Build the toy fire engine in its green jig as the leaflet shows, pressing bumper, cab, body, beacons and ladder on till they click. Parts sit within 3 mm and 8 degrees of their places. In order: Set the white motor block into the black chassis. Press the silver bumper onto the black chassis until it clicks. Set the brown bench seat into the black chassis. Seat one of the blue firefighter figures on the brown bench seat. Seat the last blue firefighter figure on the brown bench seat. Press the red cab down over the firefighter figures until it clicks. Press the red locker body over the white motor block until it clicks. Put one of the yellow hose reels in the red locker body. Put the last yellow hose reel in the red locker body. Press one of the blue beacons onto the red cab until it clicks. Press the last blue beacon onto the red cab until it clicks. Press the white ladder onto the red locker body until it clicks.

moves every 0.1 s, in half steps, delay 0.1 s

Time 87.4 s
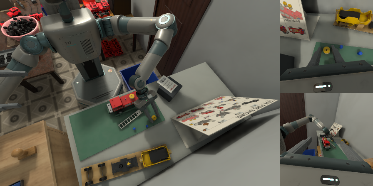C564 R393618309597513518518503402128e296686312 L536688300545574451427500432044e541609405

L501498502500500500460
L501498502500500500460
L501498502500500500471
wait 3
L499496502
L497480503500506500500
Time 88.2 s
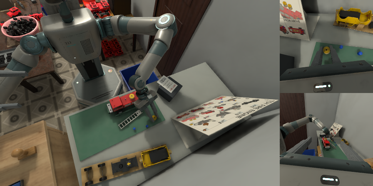C564 R393618309597513518518503402128e296686312 L536688300545575451427500432029e541609405

L491462505500514500500
L480446510500528500500
L468438513498538501500
L459440517498544501500
L455446518500548500500e521486561
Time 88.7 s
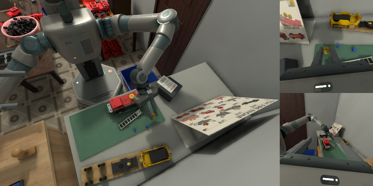C564 R393618309597513518518503402128e296686312 L531678301535574443415500447029e544606413

L452450521500548500500e518488557
L448454522500550500500e517492555
L447456525501548502500e518498551
L445458525501550502500e517502547
L447460525501548502500e516504543
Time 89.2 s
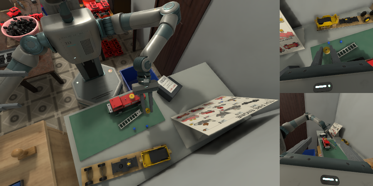C564 R393618309597513518518503402128e296686312 L521669305516575435403500476029e547604423

L445464525498548501500e517510539
L445466525498548501500e515512531
L445468527500550500500
L445470527500550500500
L446474529500550500500
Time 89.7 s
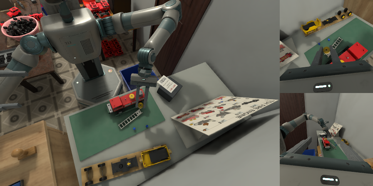C564 R393618309597513518518503402128e296686312 L509662311491575434401500514029e551606432

L446478529500550500500
L446482531500548500500
L446486531500548500500
L446488531501550502500
L448496531501550502500
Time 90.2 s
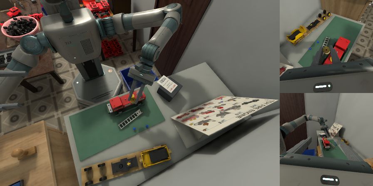C564 R393618309597513518518503402128e296686312 L498658316469575441412500547029e554612434

L450502530499548502500
L458514528498544501500e507534481
L465522524498540501500e505530480
L474532519500532500500
L483532513500524500500
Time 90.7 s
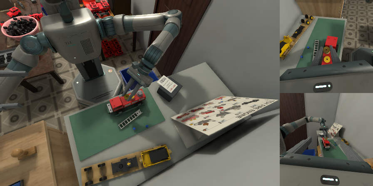C564 R393618309597513518518503402128e296686312 L489662321452574453430500572029e555618431

L491524506500514500500
L497512505
hold
hold
hold
hold
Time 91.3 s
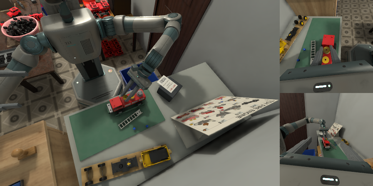C564 R393618309597513518518503402128e296686312 L488665322449574456435500576029e556621430

L501502502
L499504502
L499508502
L499510502
L501512502
L501514502
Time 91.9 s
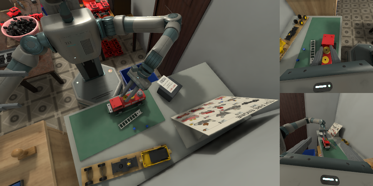C564 R393618309597513518518503402128e296686312 L488667322449574456435500576029e556622430

L501516502
L501498502500500500500
L501488502500500500500
hold
L499494502
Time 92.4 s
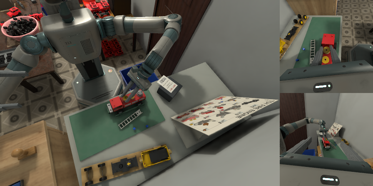C564 R393618309597513518518503402128e296686312 L488667322449574456435500576029e556622430

hold
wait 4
L501502502
L501506502
L501510502
L501512502
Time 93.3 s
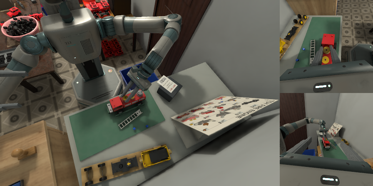C564 R393618309597513518518503402128e296686312 L488668322449574456435500576029e556622430

L499514502
L499510502
hold
L501502502
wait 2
L501500502500500500511
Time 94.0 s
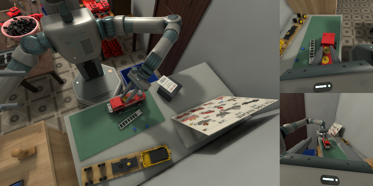C564 R393618309597513518518503402128e296686312 L488669322449574456435500576029e556623430

L501498502
hold
L499492502
L499472502
L501454498
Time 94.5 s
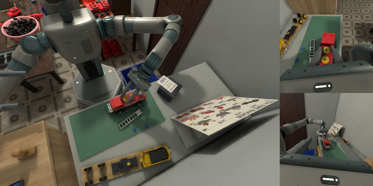C564 R393618309597513518518503402128e296686312 L488669322449574456435500576040e556623430

L516450469
L533462437500498500500e483488451
L546494411500496500500e480502433
L553524399e479518423
L554546394498496501500e478532419
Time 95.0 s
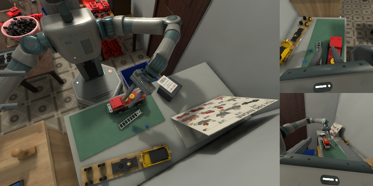C564 R393618309597513518518503402128e296686312 L495664309450574456434500575040e553622420

L553558397498496501500
L548564402
L542564412498496499500
L533556429
L521544449498496499500
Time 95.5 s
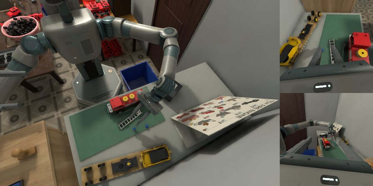C564 R393618308597513518518503402128e296686312 L504676289450574455433500574040e548630405

L511528472
hold
L501504498500498500500
hold
hold
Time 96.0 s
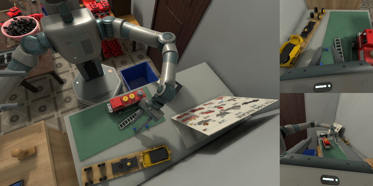C564 R393618309597513518518503402128e296686312 L506680286451574454432500573040e547633402

hold
L495516497500500500488
L489532491
L486540487
L487536489
L490524494
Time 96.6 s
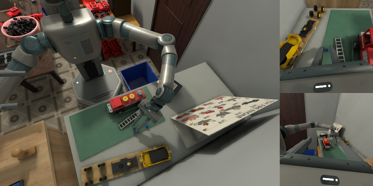C564 R393618308597513518518503402128e296686312 L504685284451574454432500573028e546636399

hold
L498502501
hold
hold
hold
L501498502500500500472
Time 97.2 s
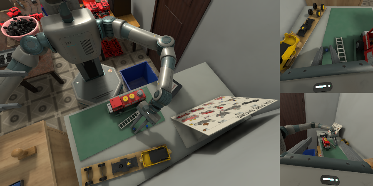C564 R393618309597513518518503402128e296686312 L503687283451574454432500573028e546636399

hold
hold
hold
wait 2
L496486507498498501500
L489466513500492500500
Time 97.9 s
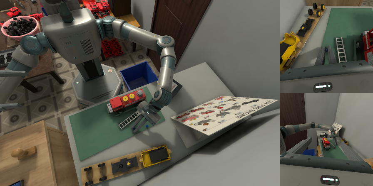C564 R393618308597513518518503402128e296686312 L503687283451574454431500573013e546636399

L476442527500484500500e508448529
L456424543500476500500e508422545
L440416560500472500500e507406556
L428416571500468500500e497392559
L423418575500466500500
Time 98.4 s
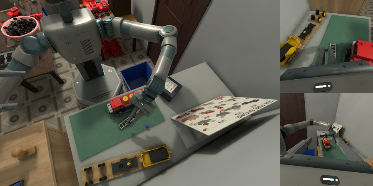C564 R393618309597513518518503402128e296686312 L494673291460574446420500560013e548620409

L419422578500466500500
L419432578501466502500
L425446574501466502500
L438468562501470502500
L455492547501476502500
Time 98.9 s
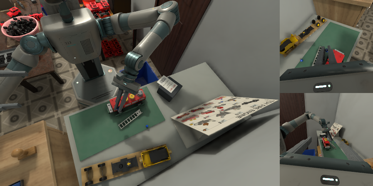C564 R393618309597513518518503402128e296686312 L478660306474574438408501539013e541596419

L475506530501484502500
L488508516
hold
hold
hold
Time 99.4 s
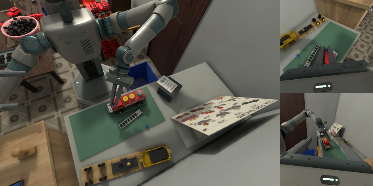C564 R393618309597513518518503402128e296686312 L475661310478574436406500533013e539592420

hold
L501500502
L501504502
L501510502
L501512502e496500493
L501514502
L501512502
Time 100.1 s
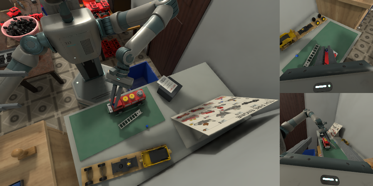C564 R393618309597513518518503402128e296686312 L475663309478574436406500533013e538592419

L501514504
L501516502
L501516502
L501520502502500499500
L501522502
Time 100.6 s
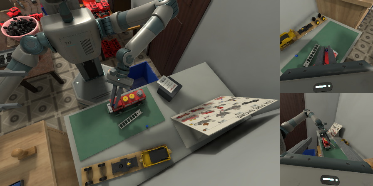C564 R393618309597513518518503402128e296686312 L475664310478573435406500533013e539593419

L501500502500500500500
L501500502502500499500
hold
hold
hold
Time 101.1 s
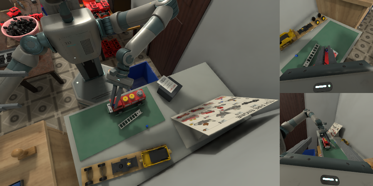C564 R393618309597513518518503402128e296686312 L475664310478574436406500533013e539593419

hold
L501500502500500500515
hold
hold
L501494502
L502474501
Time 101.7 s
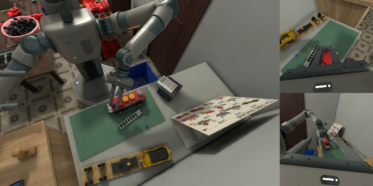C564 R393618308597513518518503402128e296686312 L475665309478574436406500533028e539593419

L512452499
L544446486500498500500
L578456475e521520517
L605488466500498500500e530540511
L618516460500498500500
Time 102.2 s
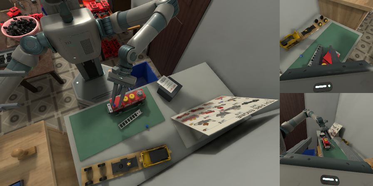C564 R393618309597513518518503402128e296686312 L480657307479574436405500532028e540593421

L620542459500496500500
L619554457
L615562459
L611568460
L602570462498496501500
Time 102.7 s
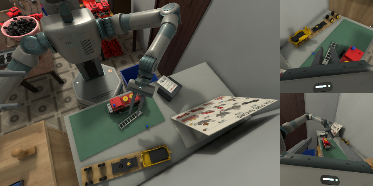C564 R393618309597513518518503402128e296686312 L507666297479574436405500531028e549609421

L590568465e515556479
L571558472e509544479
L552546480e505534480
L530528488499498498500e502522485
hold
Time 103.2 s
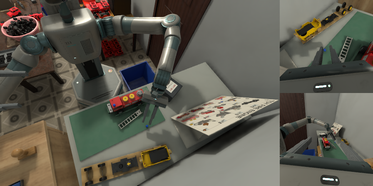C564 R393618309597513518518503402128e296686312 L523679291480574436404500530028e551618418

L504504499
hold
hold
L498516492
L496532485
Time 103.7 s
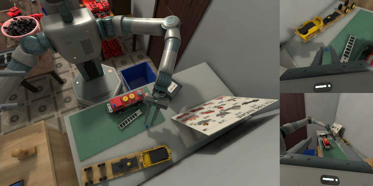C564 R393618309597513518518503402128e296686312 L524680290481574435404500529028e551619417

L495542481
L493538483
L495524491
hold
hold
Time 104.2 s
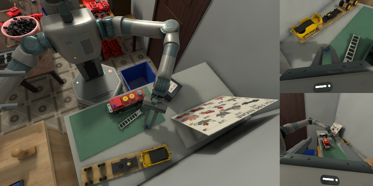C564 R393618308597513518518503402128e296686312 L523687287481574435404500529028e550622413

hold
hold
L501498502500500500472
hold
hold
hold
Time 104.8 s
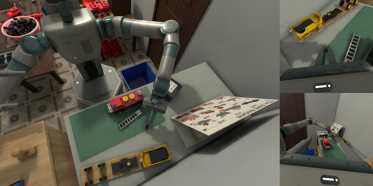C564 R393618309597513518518503402128e296686312 L523688287481574435404500529013e550622413

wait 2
L495488505
L486468510
L466448522
L442430537500502500500
L422422548
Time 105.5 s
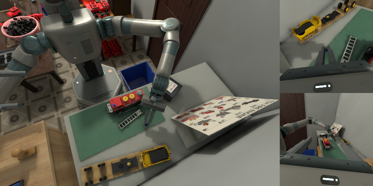C564 R393618309597513518518503402128e296686312 L518681289481574435404500529013e550617415

L409420556500504500500e485432529
L404424559
L400428560
L399434563
L397436563500502500500
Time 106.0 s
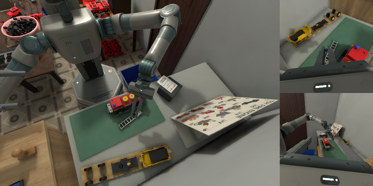C564 R393618309597513518518503402128e296686312 L499666301480574435405501530013e546603422

L395442566500504500500e470438520
L392450567e465438516
L395468564e465444509
L404490559501504502500e469456502
L428512546e478472494
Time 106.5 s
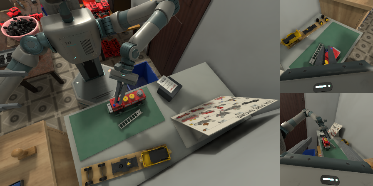C564 R393618309597513518518503402128e296686312 L479657312479574435405501532013e540592425

L454528531e489490489
L476528517e496502486
L490520509
hold
hold
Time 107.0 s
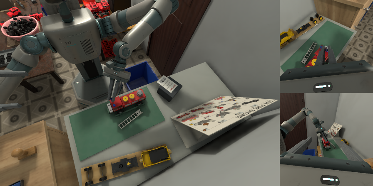C564 R393618308597513518518503402128e296686312 L471662317478574436406500533013e538589424

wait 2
L501500502
L501504504
L501508504
L501510502
L501512502
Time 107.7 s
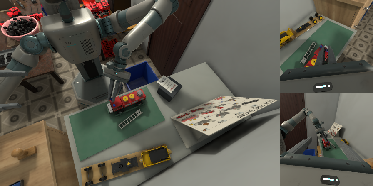C564 R393618309597513518518503402128e296686312 L471663317478574436406500533013e538589424

L501512502
L499514502
L500516500
L500514500
L500518500
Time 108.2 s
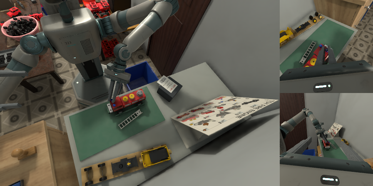C564 R393618309597513518518503402128e296686312 L471665317478573436406500533013e538590423

L500520500
L500500500500500500500
L501500502502500499500
hold
hold
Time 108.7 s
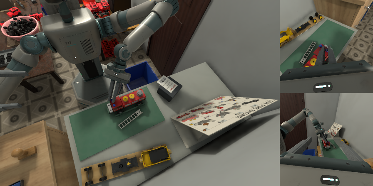C564 R393618308597513518518503402128e297686312 L471665317478573436406500533013e539591423

hold
hold
L501500502500500500524
hold
hold
L501494502
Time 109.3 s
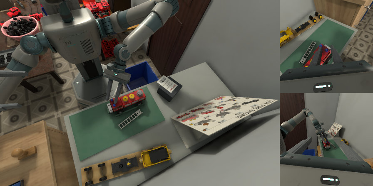C564 R393618309597513518518503402128e296686312 L471665317478573436406501533037e539591423

L504478501502502499500
L515460500504508499500
L539456498509516495500e526530514
L565464495513526494500e544560509
L589484492517532493500
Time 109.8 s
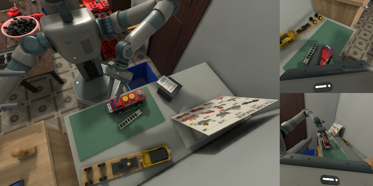C564 R393618309597513518518503402128e296686312 L474659316476576439407501538037e540591424

L603502489519538493500
L607520488518540489500
L608534487518540489500
L606550486517538487500
L601562483515536486500
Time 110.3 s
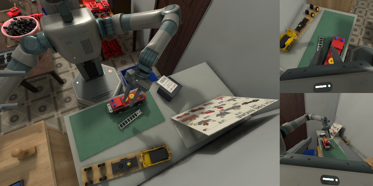C564 R393618309597513518518503402128e296686312 L498663313467585460422500563037e549609421

L583574484513534486500
L562580483511528489500
L538574488508520492500e495536458
L520562490504512493500e494524469
L507538494
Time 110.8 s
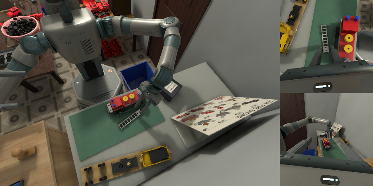C564 R393618308597513518518503402128e296686312 L510677310466590472435499576037e549617413

hold
hold
hold
hold
L496516499
L493532496
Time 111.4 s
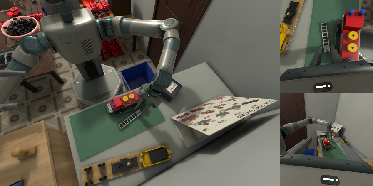C564 R393618309597513518518503402128e296686312 L510681309468591473436500577037e548618411

L491542496
L491538496
L493524498
hold
hold
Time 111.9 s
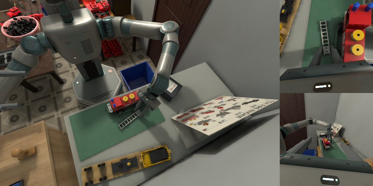C564 R393618309597513518518503402128e296686312 L509688308468591473436500577037e548621410

hold
L501498502500500500463
hold
hold
hold
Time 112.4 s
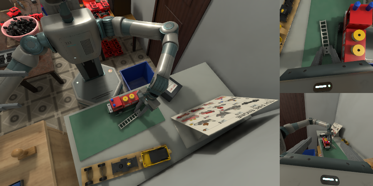C564 R393618309597513518518503402128e296686312 L509688308468591473436500577029e548622409

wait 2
L501494502
L501478502
L499454504
L499422511500504500500
L499398521500506500500e491456511
L500390537500512500500e494452522
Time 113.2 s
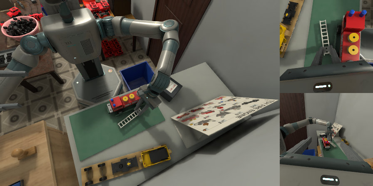C564 R393618309597513518518503402128e296686312 L509678309467591474437500578029e548617411

L501390556500516500500
L502402578500520500500
L504420592500522500500
L502450599500524500500
L502476591500524500500
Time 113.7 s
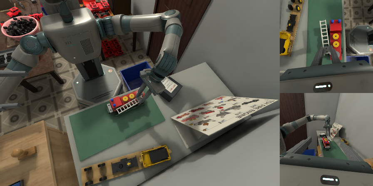C564 R393618309597513518518503402128e296686312 L509659324465591477448501585029e550611422

L502504568502520501500
L501518543502514501500
L500520523
hold
hold
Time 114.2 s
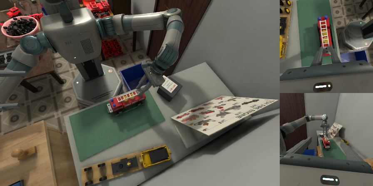C564 R393618309597513518518503402128e296686312 L509661333462591482456500590029e553613427

hold
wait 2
L498502501
L498506501499500498500
L499510502
L499512502
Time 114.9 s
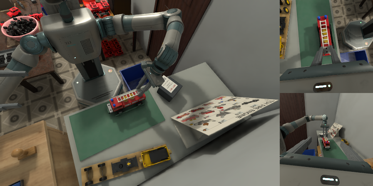C564 R393618309597513518518503402128e296686312 L509662333463591482457500590029e553614427

L501512502e499500498
L501512502
L501512502
L499514502
L499518502
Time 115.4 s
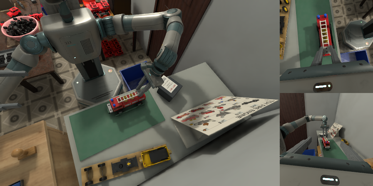C564 R393618309597513518518503402128e296686312 L509664333462591482457500590029e553614428

L499520502
L499522502
L501500502
hold
hold
